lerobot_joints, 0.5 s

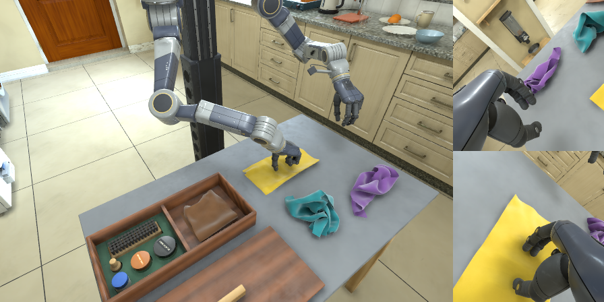R joints 24 50 -81 64 83 -58 -61, 488 -3 15, 0 1 -100, 2 100 1, 44, tips 15 17 124, 23 76 125, 6 76 125, -10 40 67, -21 39 60. L joints 71 45 -84 104 37 -58 12, 525 224 142, 17 -5 -98, -95 26 -17, 26, tips 15 -26 124, 23 -67 125, 6 -67 125, -10 -40 66, -22 -39 59. Torso joints 635. Base. Camera 954 -519 654, -65 39 -65, 53 85 -3
{"right_j1.pos": 24.1, "right_j2.pos": 50.1, "right_j3.pos": -80.6, "right_j4.pos": 63.7, "right_j5.pos": 82.8, "right_j6.pos": -57.9, "right_j7.pos": -61.1, "right_grip.pos": 45, "right_thumb_x.pos": 15.4, "right_thumb_y.pos": 17.4, "right_thumb_z.pos": 124.3, "right_index_x.pos": 23.4, "right_index_y.pos": 76.0, "right_index_z.pos": 125.3, "right_middle_x.pos": 6.1, "right_middle_y.pos": 76.0, "right_middle_z.pos": 125.0, "right_ring_x.pos": -9.8, "right_ring_y.pos": 40.1, "right_ring_z.pos": 66.5, "right_little_x.pos": -21.2, "right_little_y.pos": 39.2, "right_little_z.pos": 59.6, "left_j1.pos": 70.5, "left_j2.pos": 44.9, "left_j3.pos": -84.4, "left_j4.pos": 104.1, "left_j5.pos": 37.3, "left_j6.pos": -57.5, "left_j7.pos": 12.1, "left_grip.pos": 27, "left_thumb_x.pos": 15.1, "left_thumb_y.pos": -26.1, "left_thumb_z.pos": 124.2, "left_index_x.pos": 23.4, "left_index_y.pos": -67.0, "left_index_z.pos": 125.0, "left_middle_x.pos": 6.2, "left_middle_y.pos": -67.4, "left_middle_z.pos": 125.1, "left_ring_x.pos": -9.8, "left_ring_y.pos": -40.0, "left_ring_z.pos": 65.8, "left_little_x.pos": -21.7, "left_little_y.pos": -39.4, "left_little_z.pos": 59.3, "t1.pos": 635.5, "forward.pos": 0.0, "left.pos": 0.0, "turn_left.pos": 0.0}

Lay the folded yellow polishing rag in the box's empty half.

{"right_j1.pos": 24.3, "right_j2.pos": 49.5, "right_j3.pos": -80.6, "right_j4.pos": 63.2, "right_j5.pos": 83.1, "right_j6.pos": -57.6, "right_j7.pos": -62.2, "right_grip.pos": 0, "right_thumb_x.pos": 18.3, "right_thumb_y.pos": 57.3, "right_thumb_z.pos": 111.8, "right_index_x.pos": 22.0, "right_index_y.pos": 53.1, "right_index_z.pos": 120.5, "right_middle_x.pos": 5.2, "right_middle_y.pos": 54.5, "right_middle_z.pos": 119.1, "right_ring_x.pos": -9.8, "right_ring_y.pos": 40.1, "right_ring_z.pos": 61.7, "right_little_x.pos": -20.3, "right_little_y.pos": 39.3, "right_little_z.pos": 56.0, "left_j1.pos": 70.5, "left_j2.pos": 45.0, "left_j3.pos": -84.3, "left_j4.pos": 104.2, "left_j5.pos": 37.3, "left_j6.pos": -57.6, "left_j7.pos": 12.2, "left_grip.pos": 27, "left_thumb_x.pos": 15.0, "left_thumb_y.pos": -26.2, "left_thumb_z.pos": 124.2, "left_index_x.pos": 23.4, "left_index_y.pos": -66.9, "left_index_z.pos": 125.0, "left_middle_x.pos": 6.3, "left_middle_y.pos": -68.0, "left_middle_z.pos": 125.1, "left_ring_x.pos": -9.8, "left_ring_y.pos": -39.9, "left_ring_z.pos": 65.8, "left_little_x.pos": -21.3, "left_little_y.pos": -39.6, "left_little_z.pos": 58.8, "t1.pos": 635.0, "forward.pos": 0.1, "left.pos": 0.2, "turn_left.pos": 0.0}
